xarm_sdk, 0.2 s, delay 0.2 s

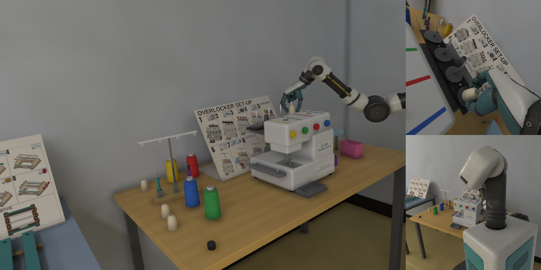R 640 -476 1000, 0 -2 -100, 87 -50 1, 32, tips 14 25 124, 24 72 125, 6 71 125, -10 43 56, -22 42 50. Base. Camera 1133 905 1277, -4 -97 -25, -99 7 -10
arm.set_servo_cartesian([639.7, -475.9, 1000.4, 179.6, 1.2, 60.0])
arm.set_gripper_position(279)
arm.move_thumb(14.4, 25.1, 124.2)
arm.move_index(24.0, 72.0, 125.0)
arm.move_middle(6.1, 71.4, 125.1)
arm.move_ring(-10.0, 43.1, 55.7)
arm.move_little(-22.0, 42.0, 50.5)
base.move(0.0, 0.0, 0.0)

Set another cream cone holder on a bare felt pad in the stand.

arm.set_servo_cartesian([639.7, -475.8, 1000.7, 179.5, 1.2, 60.0])
arm.set_gripper_position(384)
arm.move_thumb(15.4, 17.4, 124.3)
arm.move_index(24.0, 75.8, 125.0)
arm.move_middle(6.1, 76.1, 125.1)
arm.move_ring(-10.0, 41.1, 62.9)
arm.move_little(-21.1, 39.0, 56.1)
base.move(0.2, -0.1, 0.0)
